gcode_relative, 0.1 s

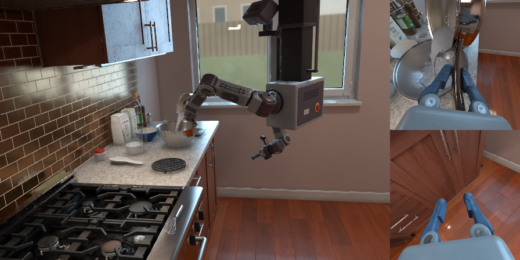R 330 -142 825, 84 2 -54, 3 -100 1, 32. L 572 164 1115, 67 -61 -43, -74 -60 -31, 12. Base. Camera -771 1484 1548, 68 -68 -27, -72 -69 -6

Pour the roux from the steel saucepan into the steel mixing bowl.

T2 G91 G1 X0.2 Y1.9 Z-0.5 A-2.0 B0.9 C-0.1 S0.4
